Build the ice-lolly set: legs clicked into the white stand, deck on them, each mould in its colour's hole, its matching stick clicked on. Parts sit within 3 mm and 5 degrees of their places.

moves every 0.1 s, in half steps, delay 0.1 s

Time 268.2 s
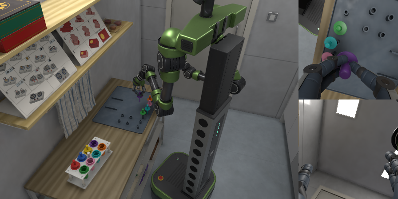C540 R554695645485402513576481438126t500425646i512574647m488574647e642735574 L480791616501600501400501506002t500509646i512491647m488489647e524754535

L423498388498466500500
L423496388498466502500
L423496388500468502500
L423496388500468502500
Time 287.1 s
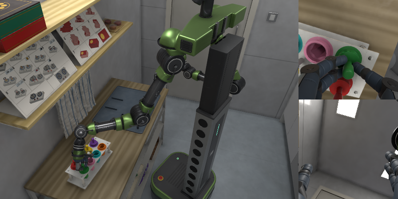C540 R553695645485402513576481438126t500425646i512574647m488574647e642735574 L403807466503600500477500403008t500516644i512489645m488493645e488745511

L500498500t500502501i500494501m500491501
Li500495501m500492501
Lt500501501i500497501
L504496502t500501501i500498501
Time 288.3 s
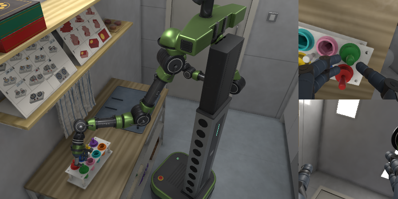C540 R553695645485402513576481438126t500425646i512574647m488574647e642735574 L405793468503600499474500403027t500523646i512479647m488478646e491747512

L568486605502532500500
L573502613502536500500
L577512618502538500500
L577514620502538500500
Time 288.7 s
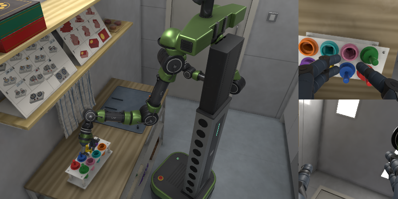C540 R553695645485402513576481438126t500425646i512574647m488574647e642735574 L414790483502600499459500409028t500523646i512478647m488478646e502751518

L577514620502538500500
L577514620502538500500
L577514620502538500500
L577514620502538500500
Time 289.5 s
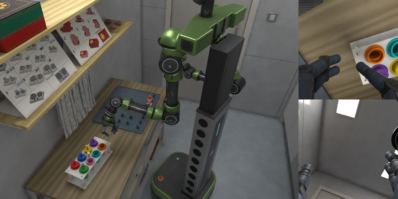C540 R554695645485402513576481438126t500425646i512574647m488574647e642735574 L441796527501600499422500438028t500523646i512478647m488478646e539754521

L577516620502538498500
L575516620502538498500
L575516620502538498500
L575514620504538500500
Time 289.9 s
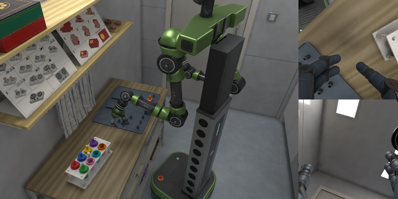C540 R554695645485402513576481438126t500425646i512574647m488574647e642735574 L454798547501600499410500457028t500523646i512478647m488478646e545753514

L574514621504538500500
L574516621502538500500
L574516621502538498500
L574516621502538498500
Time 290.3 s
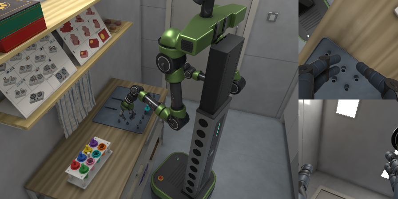C540 R554695645485402513576481438126t500425646i512574647m488574647e642735574 L467801567500600499402500479028t500523646i512478647m488478646e541753508

L574516621502538498500
L574516621502538500500
L574516621502538500500
L574514621502538498500
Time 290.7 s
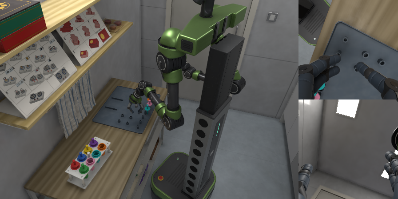C540 R554695645485402513576481438126t500425646i512574647m488574647e642735574 L478803585500600499400500499028t500523646i512478647m488478646e535754510

L574514621502538498500
L571514619502536498500
L563512602502532500500
L549510580502524498500
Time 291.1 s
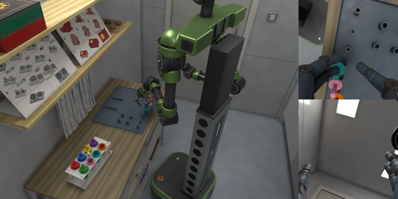C540 R554695645485402513576481438126t500425646i512574647m488574647e642735574 L491805605500600499402500521028t500523646i512478647m488478646e529755519

L529504548502516498500
L514502522
L504500504
L500500500500500500500
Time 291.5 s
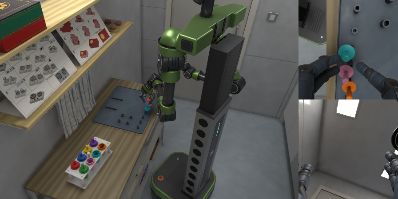C540 R554695645485402513576481438126t500425646i512574647m488574647e642735574 L497807616500600500405500532028t500523646i512478647m488478646e527755525

hold
hold
hold
hold
hold
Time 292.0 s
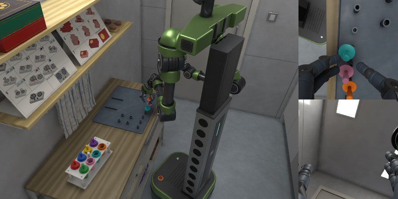C540 R554695645485402513576481438126t500425646i512574647m488574647e642735574 L497807616500600500405500532028t500523646i512478647m488478646e527755526

L498500496
hold
hold
hold
L500518498500502500500
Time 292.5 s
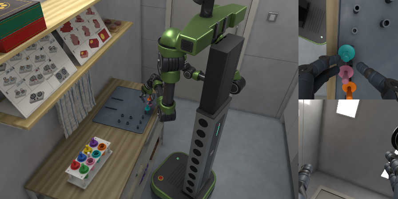C540 R554695645485402513576481438126t500425646i512574647m488574647e642735574 L497807616500600500405500532028t500523646i512478647m488478646e527755525

L502538496t500497500i500503500m500503500
L502554496t500497499i500502499m500501500
L502556498t500498500i500502500m500502500
L500550498t500498500i500502500
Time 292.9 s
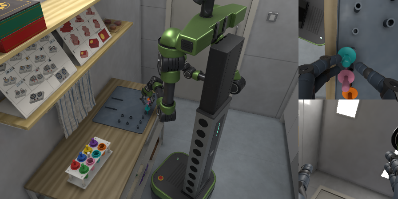C540 R554695645485402513576481438126t500425646i512574647m488574647e642735574 L497813616500600500406500533024t500521645i512480646m488479646e527755525

L500540500i500501500
Lt500499500
L500510500t500501500m500501500
Lt500501500
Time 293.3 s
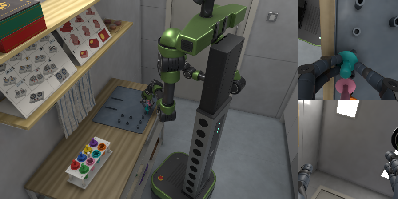C540 R554695645485402513576481438126t500425646i512574647m488574647e642735574 L497820616500600500406500533022t500519645i512481646m488480646e527755525

Lt500496500i500503500m500503500
Li500504500m500504500
Lt500495500
Lt500495500i500504500m500504500
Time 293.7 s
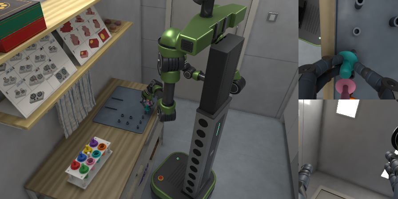C540 R554695645485402513576481438126t500425646i512574647m488574647e642735574 L497820616500600500406500533015t500516645i512484646m488483646e527755525

Lt500500501i500504500m500504500
Lt500501500i500504500
Li500499500m500504500
Lm500504500
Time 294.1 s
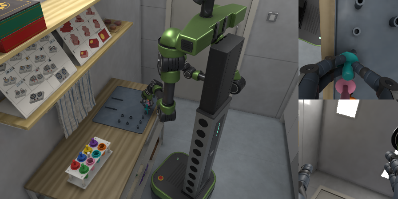C540 R554695645485402513576481438126t500425646i512574647m488574647e642735574 L497820616500600500406500533011t500516646i512488646m488487646e527755525

hold
Lm500504500
Lm500504500
Lm500504500
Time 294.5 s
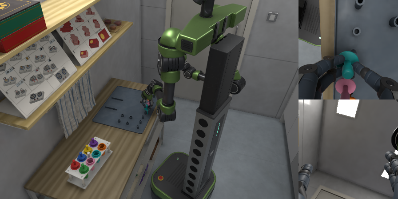C540 R554695645485402513576481438126t500425646i512574647m488574647e642735574 L497820616500600500406500533011t500516645i512485646m488491646e527755525

Lm500504500
Lt500498500i500501500m500500499
Li500502500
Lt500495500i500504500m500502500
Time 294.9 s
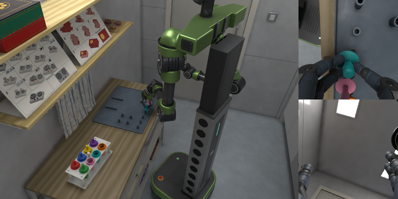C540 R554695645485402513576481438126t500425646i512574647m488574647e642735574 L497820616500600500406500533008t500515645i512486646m488494646e527755525

Lt500495500i500504500m500502501
Lt500495500i500504500
Lt500499500i500501500m500499500
Lt500499499i500502499m500500499
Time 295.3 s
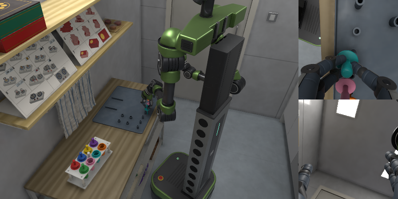C540 R554695645485402513576481438126t500425646i512574647m488574647e642735574 L497820616500600500406500533002t500511646i512488647m488495647e527755525

hold
Lt500497499i500504499m500502500
Li500503499
hold
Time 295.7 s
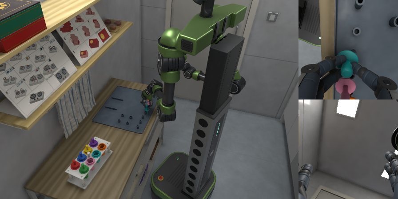C540 R554695645485402513576481438126t500425646i512574647m488574647e642735574 L497820616500600500406500533002t500511645i512488647m488495646e527755525

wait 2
L500474498
L500448498
L495418489500498500500
L487408476500494500500
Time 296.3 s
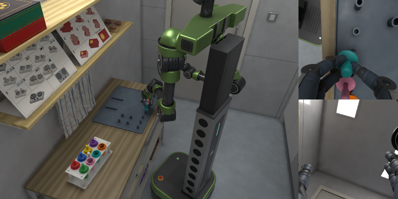C540 R554695645485402513576481438126t500425646i512574647m488574647e642735574 L497816616500600500406500533001t500511646i512488647m488496646e527755525

L468416450500484500500
L450436426500474500500
L435460404498466500500
L428474393498462500500
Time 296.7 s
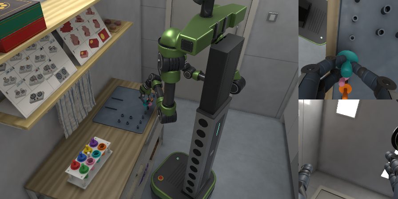C540 R554695645485402513576481438126t500425646i512574647m488574647e642735574 L492802609500600500403500526001t500511646i512488647m488496646e528755521

L427482387498460500500
L427484387498460500500
L425486386498460500500
L424486388498460500500
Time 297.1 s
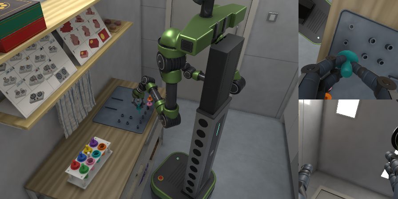C540 R554695645485402513576481438126t500425646i512574647m488574647e642735574 L480798591501600500400501503001t500511646i512488647m488496646e533754513

L425486386498460500500
L424486388498460502500
L424486388498460502500
L424486388498460502500
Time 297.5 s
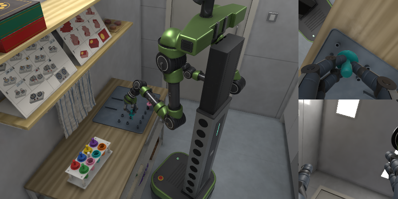C540 R554695645485402513576481438126t500425646i512574647m488574647e642735574 L466795569502600500403502477001t500511646i512488647m488496646e540753511

L424486388498460502500
L422486388496460502500
L423486388496460500500
L423486386496460500500
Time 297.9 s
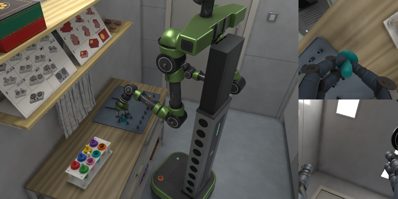C540 R554695645485402513576481438126t500425646i512574647m488574647e642735574 L454793552502600500410502457001t500511646i512488647m488496646e541754515

L423486386498460500500
L423486386496460502500
L422486388496460502500
L423486388496460502500
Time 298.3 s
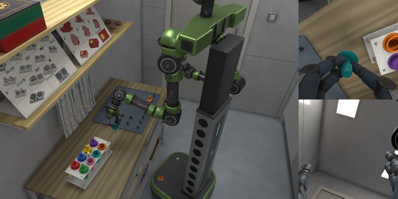C540 R554695645485402513576481438126t500425646i512574647m488574647e642735574 L441791533503600500422502437001t500511646i512488647m488496646e535755522

L423484388496460502500
L423484386496460500500
L424486388496462500500
L426488391498462500500
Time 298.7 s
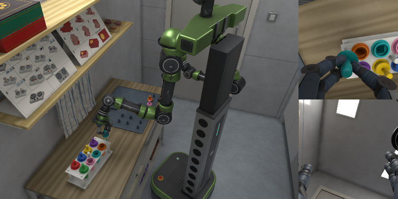C540 R554695645485402513576481438126t500425646i512574647m488574647e642735574 L428789514503600499439501421001t500511646i512488647m488496646e521755524

L439494406498468502500
L452500426498474502500
L473504457
L488502480498492502500
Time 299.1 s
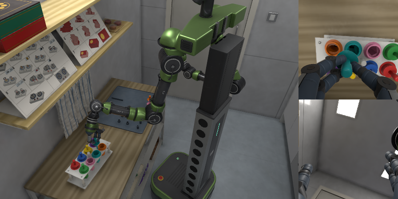C540 R553695645485402512576481438126t500425646i512574647m488574647e642735574 L417788497504600499456500410001t500511646i512488647m488496646e506753522

hold
hold
hold
hold
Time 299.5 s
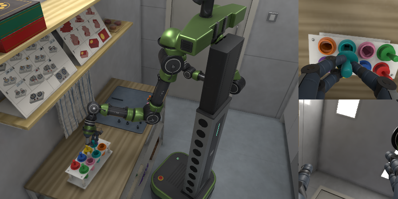C540 R553695645485402513576481438126t500425646i512574647m488574647e642735574 L415788494503600498460500409001t500511646i512488647m488496646e504752521

hold
L502498502
hold
hold
hold
